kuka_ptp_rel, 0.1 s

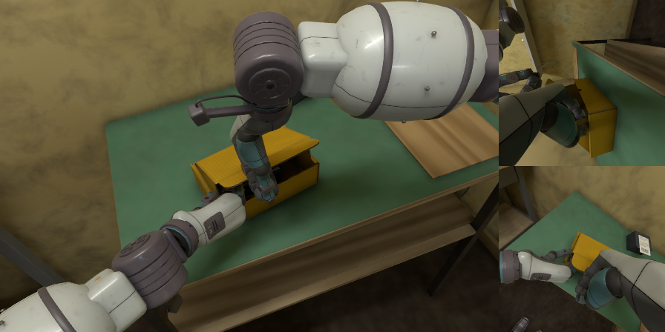R joints 94 21 -77 107 71 -99 72, 572 97 190, -47 -8 -88, 87 14 -48, 0, tips 21 52 153, 30 66 155, 6 67 154. L joints 52 64 -60 124 10 -26 -16, 659 192 90, 87 9 -49, -12 99 -3, 0, tips 24 -56 149, 30 -72 155, 6 -72 154. Torso joints 510. Base. Camera 197 147 710, 64 -5 -77, -20 -97 -10

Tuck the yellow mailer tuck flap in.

R: PTP_REL {A1 0.15, A2 -0.07, A3 -0.09, A4 -1.03, A5 0.11, A6 0.74, A7 -3.31}
L: PTP_REL {A1 -1.78, A2 -1.91, A3 1.92, A4 0.78, A5 -2.87, A6 -4.55, A7 1.73}
L: SET_thumb({thumb_x -2.0, thumb_y 11.0, thumb_z 5.0})
L: SET_index({index_x 0.0, index_y -11.0, index_z 5.0})
L: SET_middle({middle_x -0.3, middle_y -4.6, middle_z 2.0})
